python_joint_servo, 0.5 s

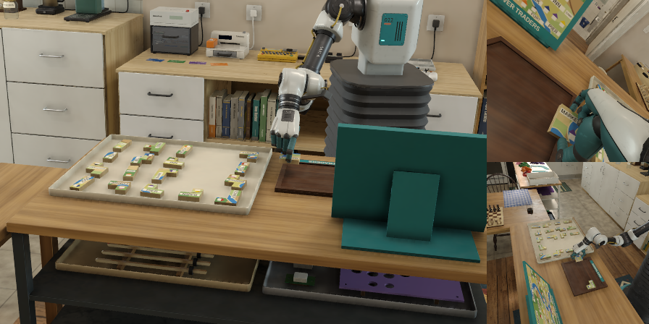R joints 29 25 93 17 -81 13, 567 -397 54, 0 0 -100, 98 -22 0, 33, tips 15 14 112, 16 79 112, 6 45 63, -10 42 56, -22 42 51. Torso joints 282. Base. Camera 2340 -662 708, -93 7 -35, 6 100 3
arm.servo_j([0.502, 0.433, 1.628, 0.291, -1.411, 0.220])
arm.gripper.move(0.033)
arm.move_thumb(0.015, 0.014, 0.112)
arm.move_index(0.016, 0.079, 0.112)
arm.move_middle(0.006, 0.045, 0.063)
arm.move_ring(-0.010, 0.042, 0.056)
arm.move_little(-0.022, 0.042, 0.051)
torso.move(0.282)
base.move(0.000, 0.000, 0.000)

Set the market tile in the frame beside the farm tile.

arm.servo_j([0.568, 0.059, 1.589, -0.080, -1.448, 0.202])
arm.gripper.move(0.017)
arm.move_thumb(0.016, 0.025, 0.110)
arm.move_index(0.017, 0.068, 0.109)
arm.move_ring(-0.011, 0.043, 0.056)
base.move(0.000, 0.000, 0.001)
